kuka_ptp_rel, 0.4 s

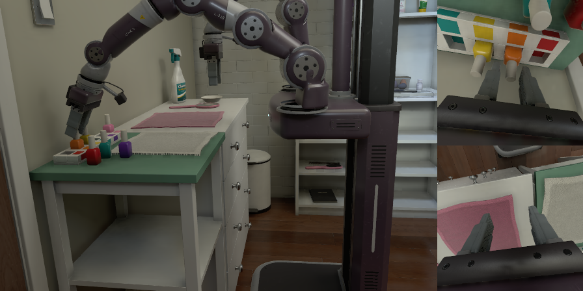R joints -16 7 -6 129 0 50 16, 339 -109 962, 0 0 -100, 0 100 0, 60. L joints 7 52 -5 76 6 31 -12, 665 253 873, 43 0 -90, 1 100 1, 33. Torso joints 596. Base. Camera 106 1227 1086, 16 -95 -25, -99 -16 -4

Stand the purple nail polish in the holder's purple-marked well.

R: PTP_REL {A1 0.00, A2 0.08, A3 0.00, A4 -0.09, A5 0.00, A6 0.04, A7 0.00}
L: PTP_REL {A1 0.91, A2 -13.37, A3 1.95, A4 13.64, A5 1.21, A6 -2.12, A7 -0.88}
L: GRIP(38.4)
